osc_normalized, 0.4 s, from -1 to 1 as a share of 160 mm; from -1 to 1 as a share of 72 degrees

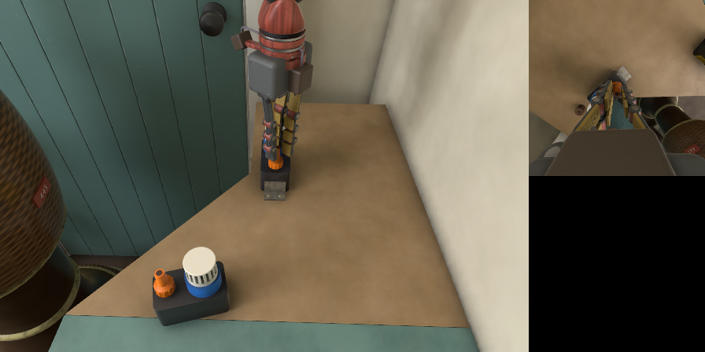R 649 -9 100, -1 -1 -100, -70 -71 1, 17. Camera 592 -479 498, 5 71 -71, 100 -7 0

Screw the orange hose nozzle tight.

[-0.008, -0.002, -0.002, 0.005, 0.004, 0.661, 0.74]
